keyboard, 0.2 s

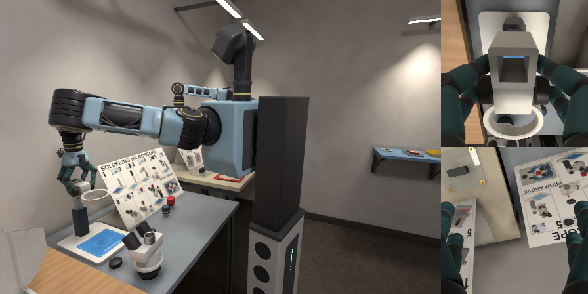R -223 182 1218, 0 100 0, -63 0 -78, 112, tips 19 -66 131, 19 66 131, -19 66 131, -19 -66 131. L -531 329 780, 0 100 1, 41 -1 91, 31, tips 19 22 130, 19 -25 131, -19 -45 131, -19 43 131. Base. Camera 559, 0 22 97, 100 -1 0

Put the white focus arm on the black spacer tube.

L> f2 x15
